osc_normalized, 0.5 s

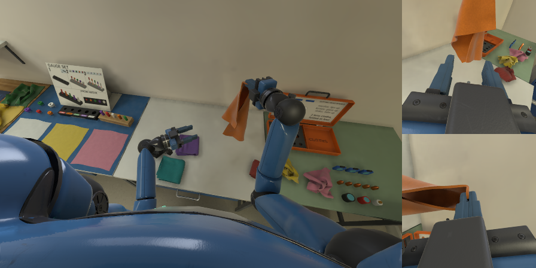R 601 -92 1295, 86 40 -31, 28 13 95, 3. L 485 122 1062, 57 -82 -8, -82 -57 0, 50. Base. Head 10 58. Camera 98 12 1688, 52 9 -85, 17 -98 0

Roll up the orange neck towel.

[0.000, 0.000, 0.000, 0.000, 0.000, 0.000, 1.00, 0.000, 0.000, 0.000, 0.000, 0.000, 0.000, -0.06, 0.000, 0.000, 0.000, 0.000, 0.000]
